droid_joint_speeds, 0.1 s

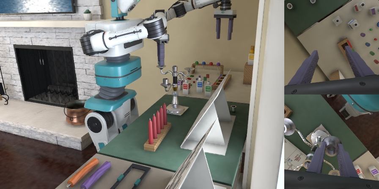R joints 102 -11 -80 100 -77 95 -107, 249 119 1064, 0 0 -100, -64 77 0, 29. L joints 122 50 -111 53 -76 106 -112, 520 480 1159, 0 0 -100, -92 39 0, 70. Torso joints 399. Base. Camera 857 -1291 1426, -44 83 -34, 89 45 -5

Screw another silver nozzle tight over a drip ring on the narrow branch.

[0.16, 0.03, -0.12, -0.01, 0.15, -0.17, 1.97, 0.86, 0.00, 0.00, 0.00, 0.00, 0.00, 0.00, 0.00, 0.46, 0.001, 0.000, 0.000, 0.00]
